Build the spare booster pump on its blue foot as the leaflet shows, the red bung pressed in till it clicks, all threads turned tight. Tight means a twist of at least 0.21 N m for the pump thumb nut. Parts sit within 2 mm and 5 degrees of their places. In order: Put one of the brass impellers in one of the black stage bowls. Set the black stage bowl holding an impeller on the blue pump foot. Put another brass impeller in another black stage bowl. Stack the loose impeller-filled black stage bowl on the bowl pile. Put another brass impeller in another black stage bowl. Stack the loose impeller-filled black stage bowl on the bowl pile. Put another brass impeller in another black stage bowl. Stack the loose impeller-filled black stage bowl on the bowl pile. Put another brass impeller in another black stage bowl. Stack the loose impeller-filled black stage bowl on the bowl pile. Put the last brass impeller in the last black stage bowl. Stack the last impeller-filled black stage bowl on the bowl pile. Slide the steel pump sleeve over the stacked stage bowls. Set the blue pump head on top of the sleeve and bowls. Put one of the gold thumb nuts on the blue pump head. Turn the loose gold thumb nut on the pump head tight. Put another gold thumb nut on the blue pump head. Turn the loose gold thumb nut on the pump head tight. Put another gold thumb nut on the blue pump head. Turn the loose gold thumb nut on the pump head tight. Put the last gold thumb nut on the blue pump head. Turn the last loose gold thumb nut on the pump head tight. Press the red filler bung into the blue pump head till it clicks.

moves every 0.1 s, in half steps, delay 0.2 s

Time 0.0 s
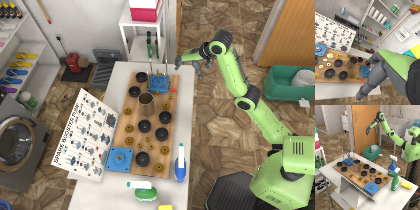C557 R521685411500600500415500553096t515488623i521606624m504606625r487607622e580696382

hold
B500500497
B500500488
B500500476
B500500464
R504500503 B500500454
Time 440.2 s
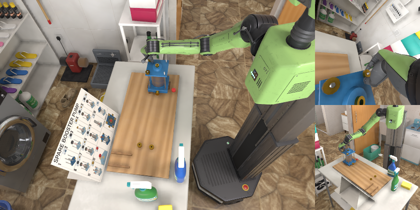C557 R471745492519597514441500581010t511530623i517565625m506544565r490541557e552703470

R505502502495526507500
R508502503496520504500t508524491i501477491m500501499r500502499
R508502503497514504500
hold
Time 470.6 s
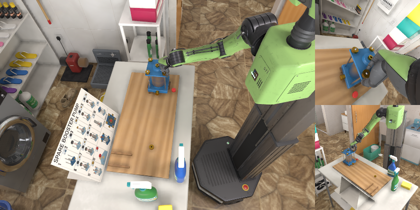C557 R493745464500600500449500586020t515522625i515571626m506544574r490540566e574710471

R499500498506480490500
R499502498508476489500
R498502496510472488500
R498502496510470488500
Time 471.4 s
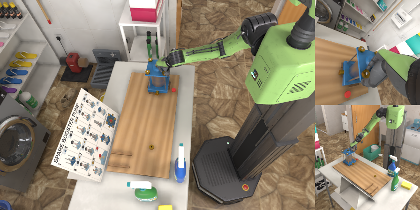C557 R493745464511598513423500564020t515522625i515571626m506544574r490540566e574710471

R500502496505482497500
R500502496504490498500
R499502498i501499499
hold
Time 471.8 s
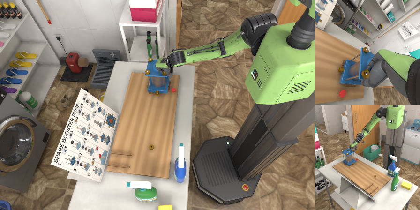C557 R493745464512597520415500552020t515522625i515572626m506544574r490540566e575710471

R499502498500500500500t500505500i501495500
Rt500512500i500490501
hold
Rt500501500i500494500
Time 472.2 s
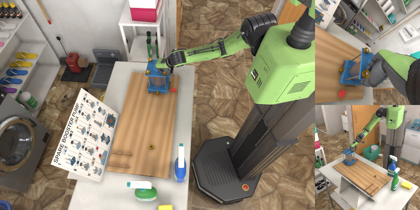C557 R493745464512597521414500550015t515526625i515569626m506544574r490540566e575710471

Rt501506498i501493498
Rt501514495i502485495m500500497r500501498
Rt502523493i504478493r500500497
Rt503526491i504477491m500500497
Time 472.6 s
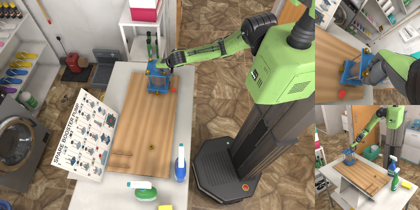C557 R493744464512597521414500550012t515527625i515566626m506544574r490540566e575710471

Rm500500497r500500497
R500502500498506501500m500500497r500500497
R501502502495514503500t502517495i503483495m500500497
R501502502491524505500t501515496i502486496m500500497r500500497
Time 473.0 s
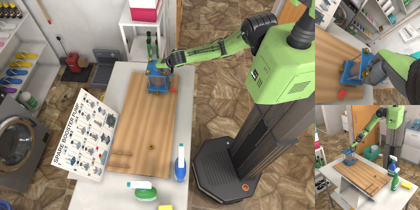C557 R493745464512597520414500552010t515529625i515564625m507544570r490540561e575710471

R501502502489530505500t501513497i501488497m500500497
R502502504488532508500t502516496i502485496m500500497r500501497
R502502504489534510500t503518495i503483495m500500497
R502502504489534510500t504521494i503481494m500500497
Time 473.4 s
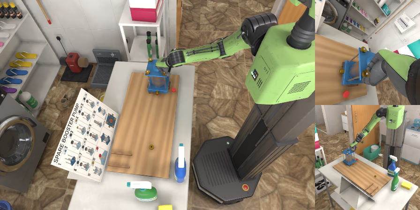C557 R493745464511599512424500565011t514528625i515565626m507544567r490540559e574710471

R504502503490534512500t505523493i503479493m500501498r500501499
R504502503489534514500t505525491i503477491m500501498
R504502503490532516500r500501499
R504502503489530519500r499501499
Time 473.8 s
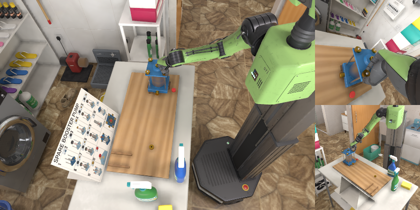C557 R493745464504600503442500582011t514529625i516565626m507545563r490542557e573710470

R505500502488528522500t506524492i503477492
R505500502489522523500
R505502502491516522500
R503500501493510517500
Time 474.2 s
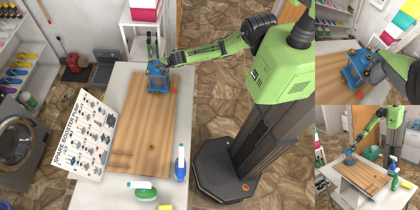C557 R493745464489599495461500592011t514529625i515564626m507545562r489543556e576710472

R503502501496506509500
R500502500498502505500
hold
hold
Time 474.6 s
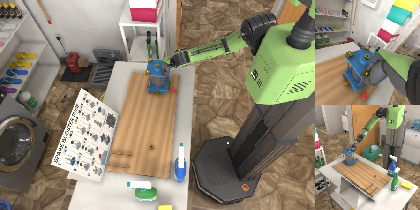C557 R493745464478597492466500594011t514529624i515565626m507545562r489543556e580708475

R500500500t505518494i503482494
Rt502506499i501494499
Rt500499500i500501500
Rt500498500i500502500
Rt500497500i500503500
Rt500496500i500504500
Rt501494500i500507500m500499505r500498504
Rt501496500m500498507r500499505
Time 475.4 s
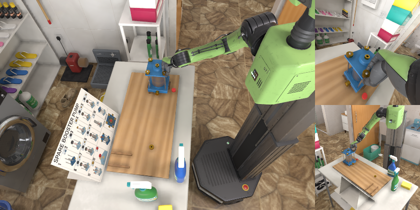C557 R493745464477597492466500594016t513526625i515567626m507545562r489543556e580707475

Ri500505499m500499508r501499505
Rt501500500m499500506r501499506
R500500500i500499500m499500505
Ri500498500r500499504
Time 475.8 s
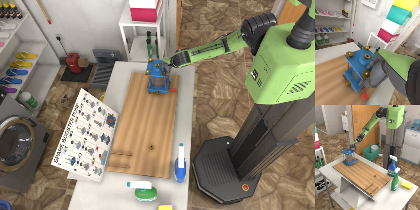C557 R493745464477597492467500594022t514521625i515574625m507543570r490541561e580707475

Rm500500502
Ri500498500
Rr500500501
Rt500501500i500501500
R499500498502498495500i500499500
R499500498504496487500
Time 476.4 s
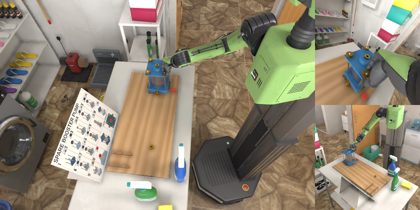C557 R493745464477597492467500594021t515522625i515573625m506543574r490540566e580707475

R496500497508490480500
R495500498509484478500
R495500498510480479500
R496500500510476479500
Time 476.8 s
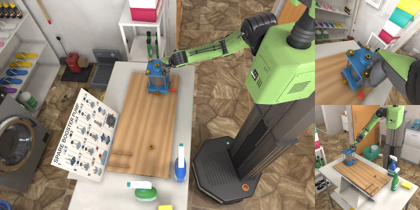C557 R493745464490599496460500592021t515522625i515572625m506543574r490540566e576710472

R497500499511472481500
R498500496510470484500
R498500496509470487500
R498500496510470488500
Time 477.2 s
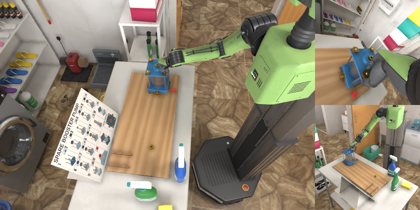C557 R493745464503600502445500583020t515522625i515572625m506543574r490540566e574710471

R498502496510468488500i499499500
R498502496511468490500
R498502496509470491500i500499500
R498502496510468493500
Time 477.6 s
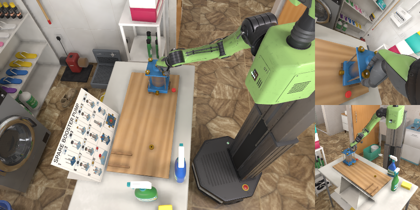C557 R493745464511599511427500568020t515522625i515572625m506543574r490540566e574710471

R500502496510468493500
R500502496510468493500
R500502496511468495500
R500502496512468494500
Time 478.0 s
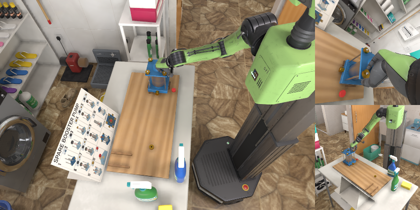C557 R493745464512597521413500550020t515522625i515572625m506543574r490540566e575710471

R500502496512468494500
R502502495512468496500
R502502495510472497500i500499500
R501502497510476497500
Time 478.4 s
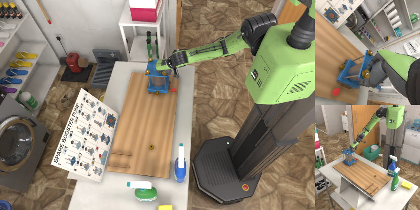C557 R493745464510594533404500527020t515522625i515571625m506543574r490540566e578709473

R501502497506482499500
R501502497504490500500
hold
hold
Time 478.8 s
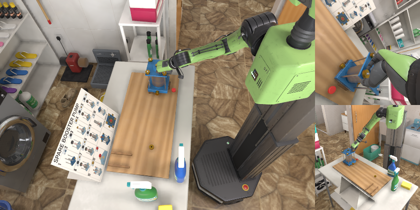C557 R493745463505591540401500511020t515522625i515571625m506543574r490540566e581708474

R499502498500500500500t500505500i500495500
Rt500512500i501488500
Rt500508499i501493499r500500499
Rt501517495i502483495m500500497r500500497
Rt503525491i504477491
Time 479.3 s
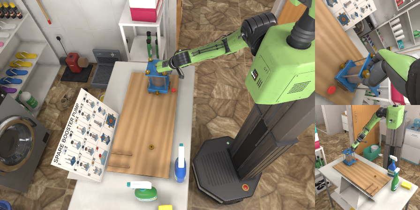C557 R493745463504591541401500510012t515527625i515566626m506543574r490540566e581708475

R500502500t503526490i505475490m500500497r500500497
Rt503526490m500500497r500500497
R499502498497506499500t502526490i503475490m500500497
R498504496495512498500m500500497r500500497
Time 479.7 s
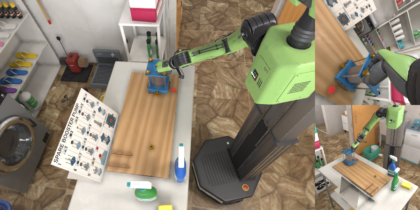C557 R493745464504591541401500511009t516530624i518564625m506543571r490540563e581708475

R498504496491520500500m500500497r500500497
R498500501490526503500
R500500504488528504500t504527490m500500497r500501497
R500500504488530504500
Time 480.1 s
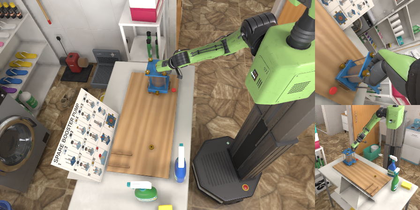C557 R493745463507593537402500519009t514529624i515564625m506544568r490540559e580709474

R500500504488532504500t506527490i504476491m500500497
R500500504488534504500t508527490m500501498r500501499
R501500506488534504500
R503500505489532505500
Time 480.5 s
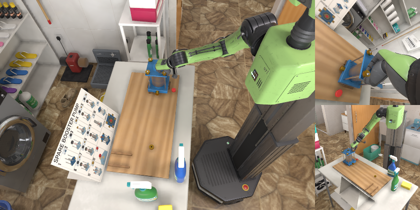C557 R493745463511596526408500540009t511529624i515564625m506544564r490541557e577709472

R503500505490532507500t510527490r500501499
R503500505490532507500
R504500504490530507500t512528490i504478492
R504500504492526506500
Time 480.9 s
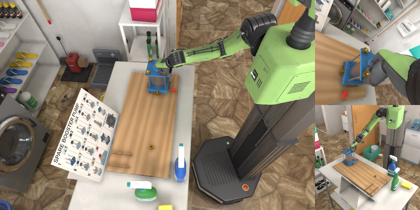C557 R492745463511598515420500560010t510529624i515563624m506544563r490542556e575710471

R504500503496518504500
R503500501496512502500t514528490
R503500501
hold
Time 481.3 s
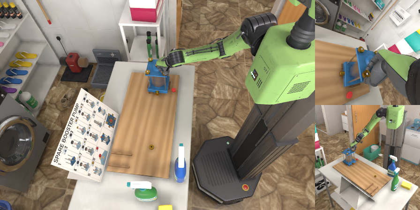C557 R493745464508599508432500573010t509529624i517563625m506544563r490543555e574710471

Rt515528489
hold
Rt512522493i501483494
Rt504507499i500494499
Rt500499500i500501500
Rt500498500i500502500
Rt501497500i500503500
Rt501496500i500504500
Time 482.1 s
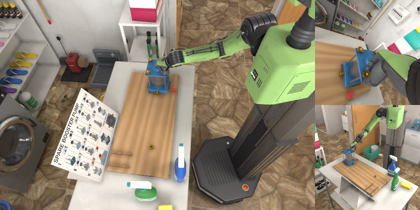C557 R493745464508599507433500574013t509527624i518565625m506544563r490543555e574710470

Rt503494500i499507500m500499505r500498505
Rt504496500i498509500m500500506r500499506
Rt504498500i497509500m500500506r500499507
Rt503500500i497507500m500500506r500499506
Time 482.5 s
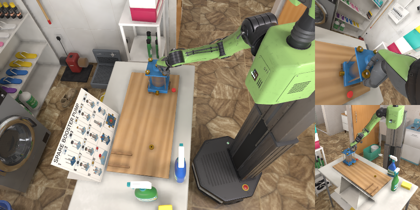C557 R493745464508599507433500574021t512522624i517571625m506544567r490541559e574710470

Rm500499505
Rr500499503
Ri499500501m500500502
Ri500499501
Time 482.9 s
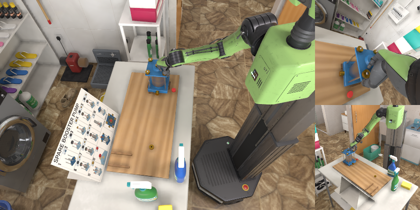C557 R493745464508599507433500575024t514522624i514578625m506543573r490540565e574710470

Ri501497500
Ri501497500
R500498500500502500500t501499500i501498500
R500486500500506500500t501498500i501497500
R497472499500512500500
R499466498500514500500t500499500i500498500
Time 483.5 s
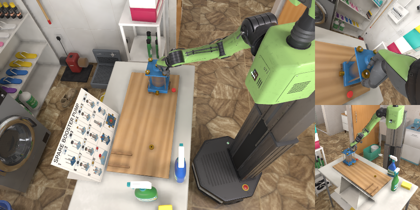C557 R493744464508599507435500576024t515521624i515575626m506543574r490540566e573710470

R500470500500512500500
R500482500500508500500
hold
hold
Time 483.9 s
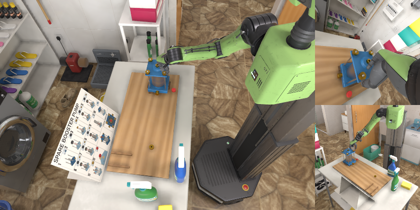C557 R493738464509599506441500581024t515520624i515574626m506543574r490540566e569710470

hold
R500500500 B500500505
B500500519
B500500538
B500500549
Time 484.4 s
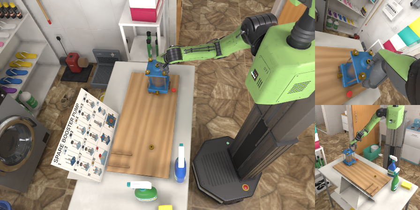C557 R491738461509599506440500580024t515520624i515574626m506543574r490540566e567710469

R498500496 B500500549
B500500537
B500500518
R502500504
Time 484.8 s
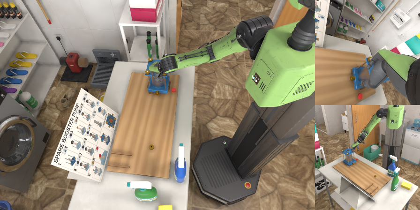C557 R482738446508599507431500572024t515520624i515574626m506543574r490540566e558710464

R502500504
hold
hold
hold
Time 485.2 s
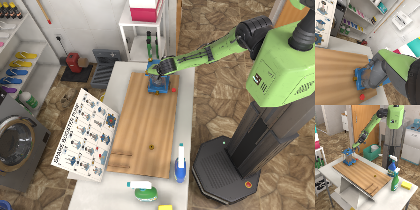C557 R481738444508599507429500571024t515520624i515574626m506543574r490540566e555710462

R495508491499496498500
R494520483496490497500
R488534468493482495500
R482546455492474493500
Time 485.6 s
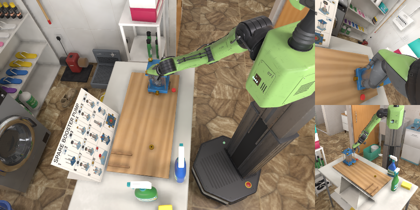C557 R481739443509599507428502569024t515520624i515574626m506543574r490540566e555710462

R478552444490470494500
R480554438490468494500
R483554435491466496500
R483554430490466498500
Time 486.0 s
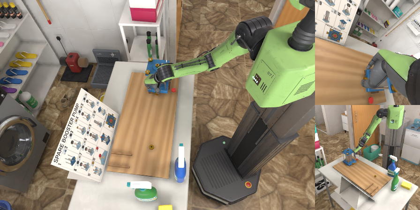C557 R477749433513599503416509554024t515520624i515574626m506543574r490540566e556715454

R485552427490466498500
R488548423491466500500
R488546419490466503500
R491544415491466505500
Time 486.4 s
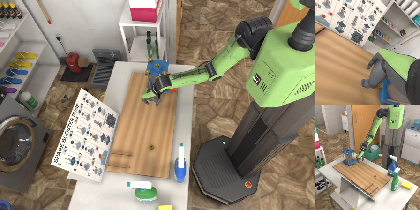C557 R474761418515599500406514530024t515520624i515574626m506543574r490540566e557720442

R492542414491466505500
R495538411492468506500
R495536406493468508500
R499532404494468510500
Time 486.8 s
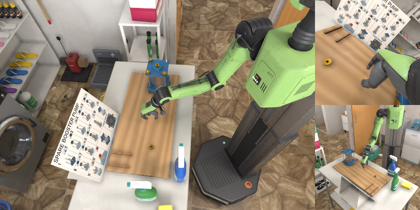C557 R472770400513599498401513505024t515520624i515574626m506543574r490540566e558723429

R499528402494468510500
R503522404495470512500
R504516419494476510500
R505510439496484509500
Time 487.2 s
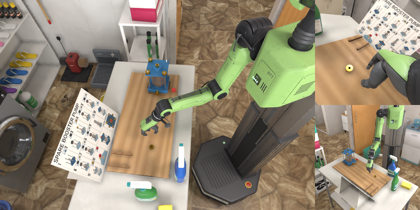C557 R471777379507600496402506480024t515520624i515574626m506543574r490540566e560724416

R503504462496490506500
R502502481
R500502491500498500500
hold
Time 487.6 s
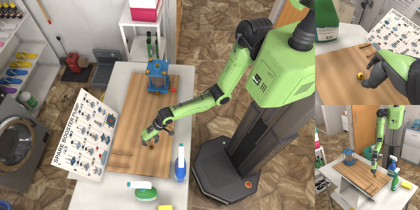C557 R472779368502600494405500469024t515520624i515574626m506543574r490540566e561724408

R501500497500500500500
hold
hold
R501500502
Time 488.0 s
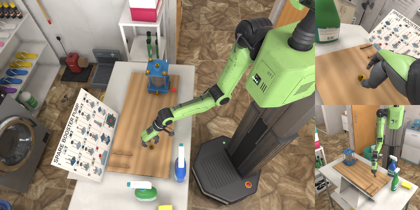C557 R472779367502600493405500469024t515520624i515574626m506543574r490540566e561724407

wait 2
R500518500
R500534500
R500540500
R498536501
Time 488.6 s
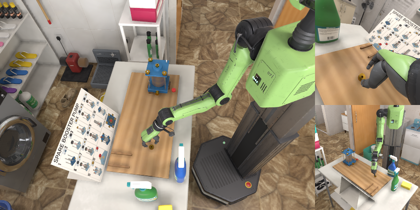C557 R472781368502600494405500469024t515520624i515574626m506543574r490540566e560724407

R500526500
R500512500
R500504500
hold
